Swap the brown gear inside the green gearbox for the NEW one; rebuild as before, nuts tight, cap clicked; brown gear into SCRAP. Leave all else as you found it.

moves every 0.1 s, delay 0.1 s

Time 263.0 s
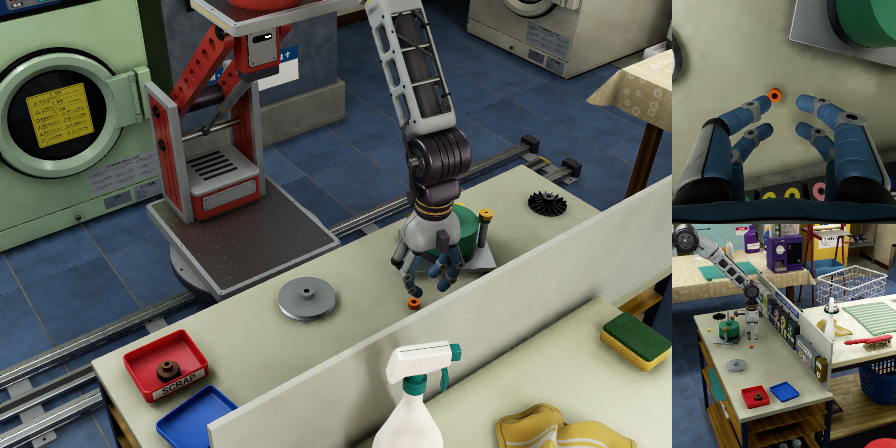C537 R537712482500600500594500533027t518479647i518521646m482522647r482478646e509582545

R496510496
hold
hold
hold
hold
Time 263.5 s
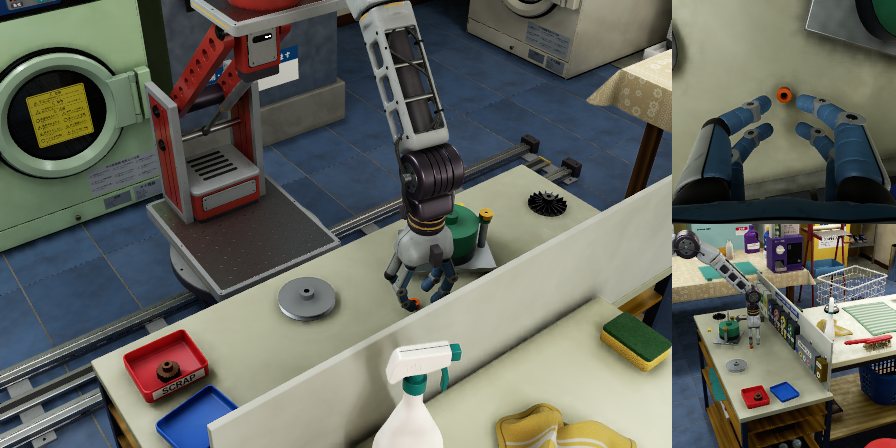C537 R536715480500600499594501534027t518479647i518521646m482522647r482478646e507588544

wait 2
R500508499
R501516499
R501518499
R500514500500499499500t500502500i500499500m500498500r500501500
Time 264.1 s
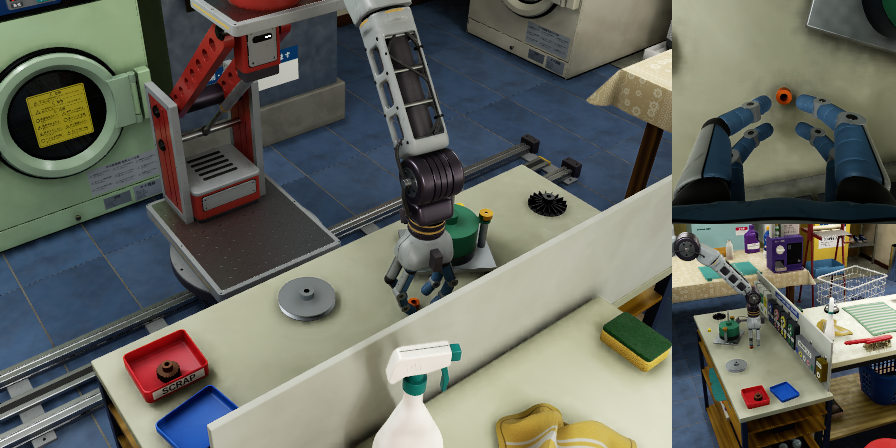C537 R536719480500600500594501534027t518479647i518521646m482522647r482478646e507591543

Rt500506500i500495500m500495500r500505500
R500502500t500509500i500492500m500492500r500508500
Rt500506500i500490500r500510500
R500501500500501500500t500501500i500499500m500495500r500505500
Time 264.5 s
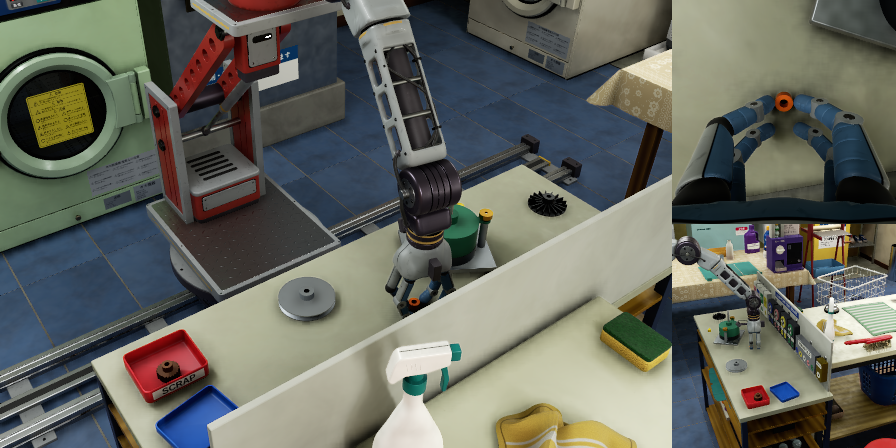C537 R536722480500600500594500535018t518484647i518518647m482518647r482482646e507595543

Ri500501499m500495500r500505500
Rt500509497i500489496m500492497r500507497
R500500500t500516494i500479492m500484493r500515493
Rt500519491i500473488m500480489r500520489
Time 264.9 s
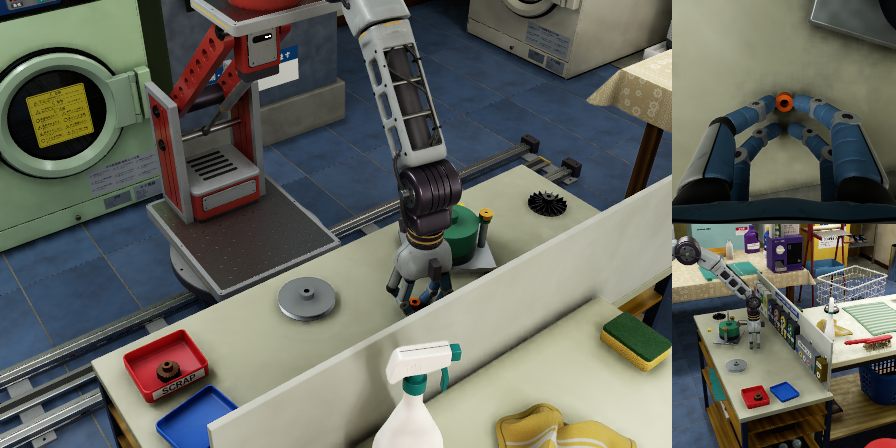C537 R536722480500600500594500534016t518485647i518517647m482510646r482490646e507595543

Rr500516491
Rt500519491i500473487
R500499500
R500494500
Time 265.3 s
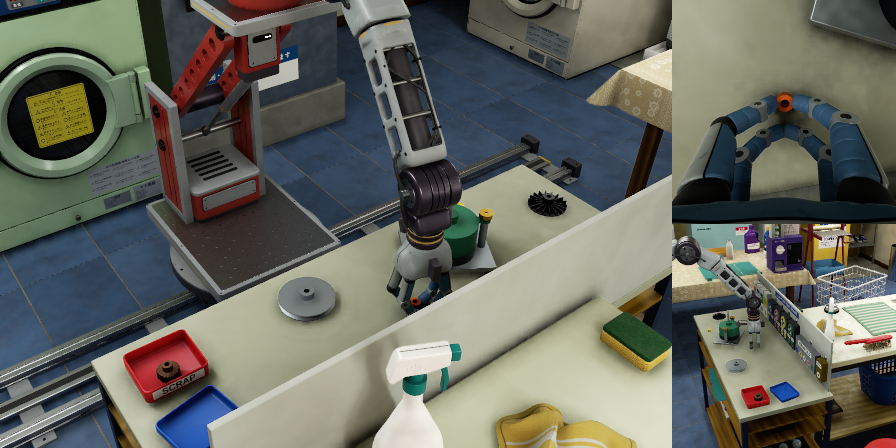C537 R536722480500600500594500534013t518487647i518516647m482505643r482495643e507595543

R500486500
R501474502
R503464506
R507454513
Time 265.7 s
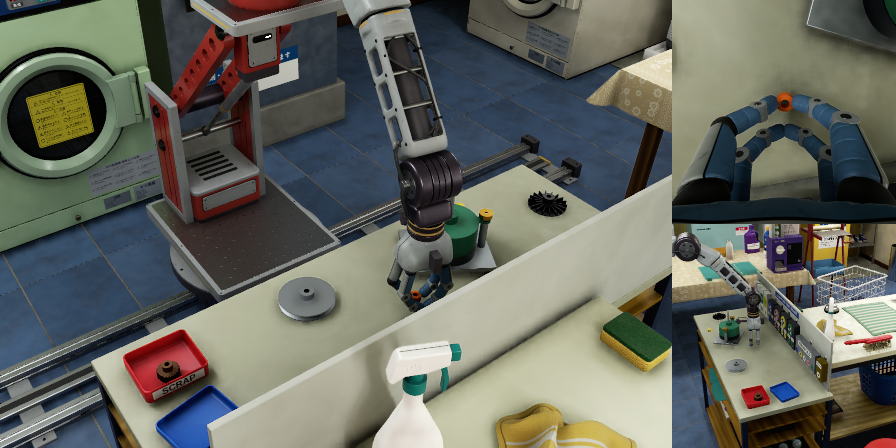C537 R536717480500600499594500534013t518487647i518516647m482505643r482495643e507589543

R511449521
R515450529
R518456535
R521462541
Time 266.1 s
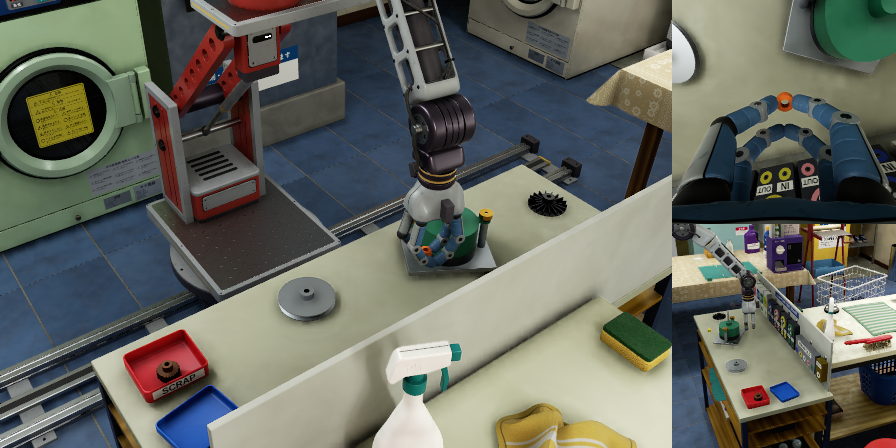C537 R541696489501600499594500534013t518487647i518516647m482505643r482495643e510566549

R522467544
R522474544
R521481541
R517491531
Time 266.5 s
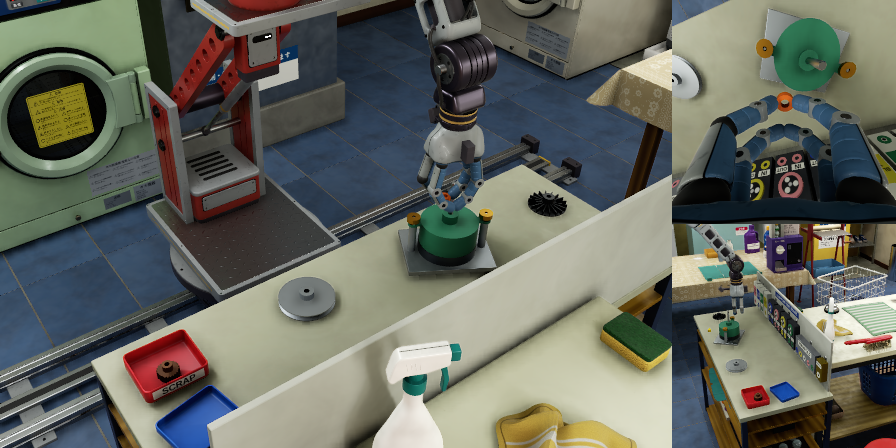C537 R550682507501600499594500534013t518487647i518516647m482505643r482495643e515548560

R511499520
R505502510
hold
R500500500501500500500
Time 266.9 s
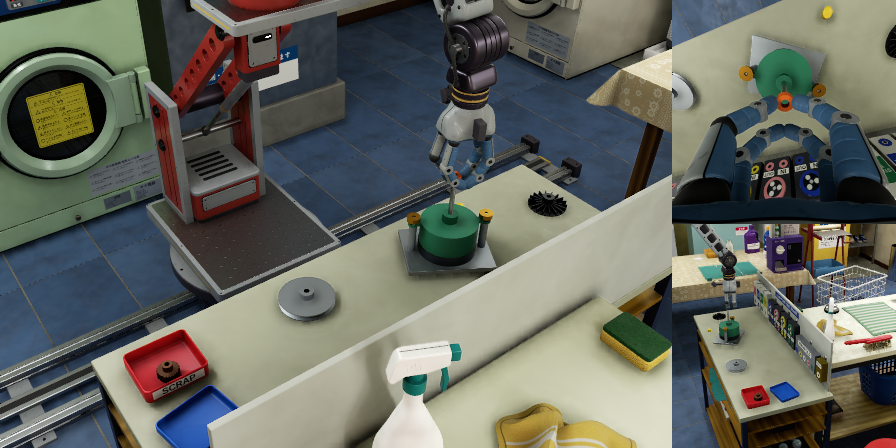C537 R555679517500600499594500534013t518487647i518516647m482505643r482495643e518543565

hold
hold
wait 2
R499501499
R498504499
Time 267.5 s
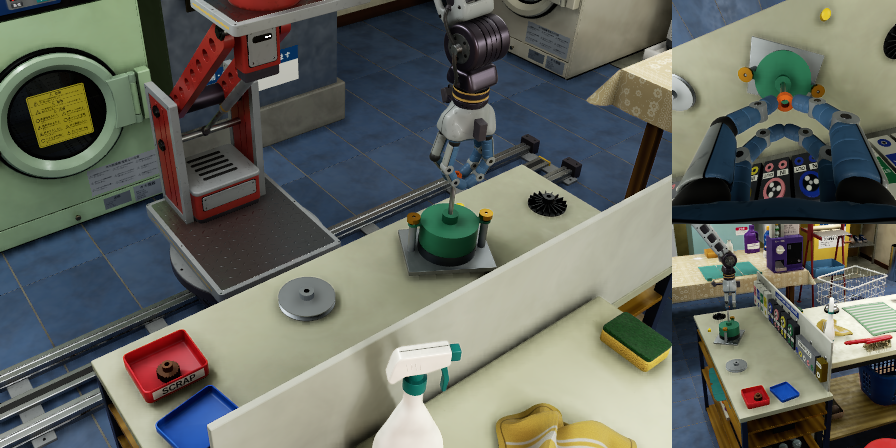C537 R555679517500600500594500534013t518487647i518516647m482505643r482495643e518544565

R499505499
R500506500
R500506500
R500506500
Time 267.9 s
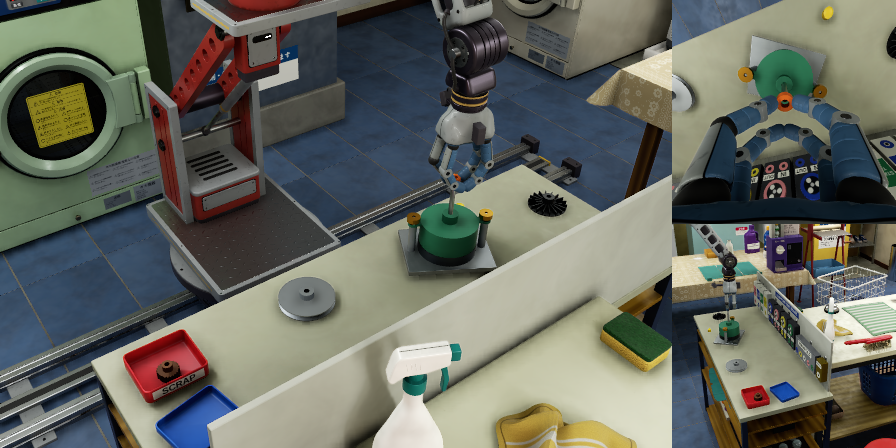C537 R554681516500600500594500534013t518487647i518516647m482505643r482495643e519545564

R500504500
hold
hold
hold
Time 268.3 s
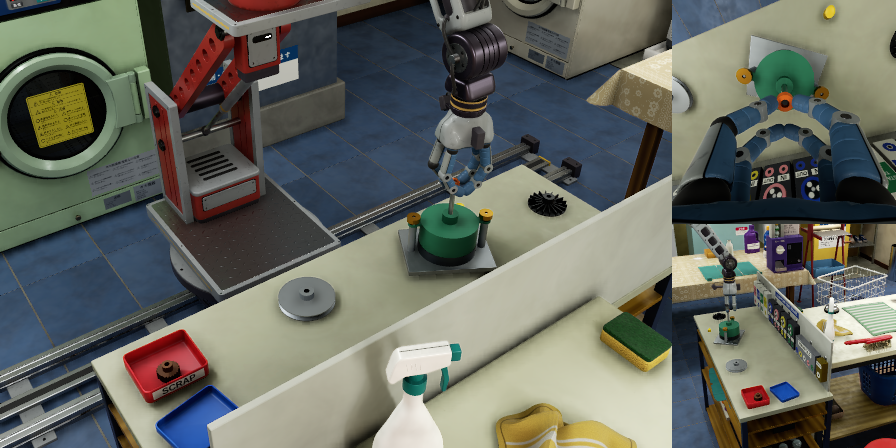C537 R554683517500600500594500534013t518487647i518516647m482505643r482495643e519546564

R500510500
R500522500
R500531499
R500532500
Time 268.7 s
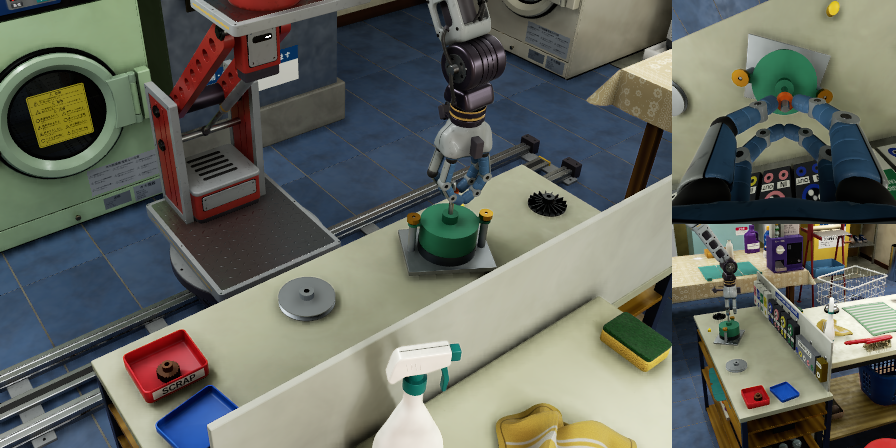C537 R554689516500600500594500534013t518487647i518516647m482505643r482495643e520549563

R500525500
R500515500
R500507500
hold
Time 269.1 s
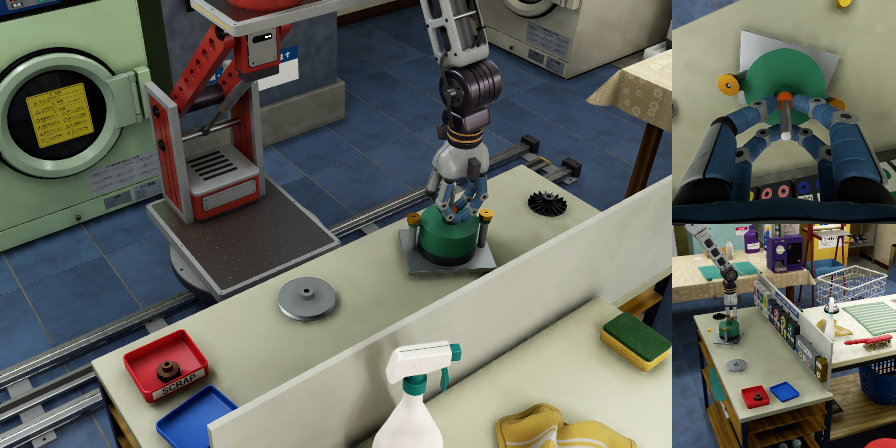C537 R554698516500600500594500534013t518487647i518516647m482505643r482495643e522557560

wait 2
R500500500t500514494i500479491m500488494r500512494
Rt500505498i500492498m500496498r500504498
Rt500499500i500500501m500501500r500499500
R500500500i500501500
hold
Rt500500499i500501499m500501500r500499500
Rt500497500i500502500m500502500r500498500
Rt500493500i500506500m500509501r500491501
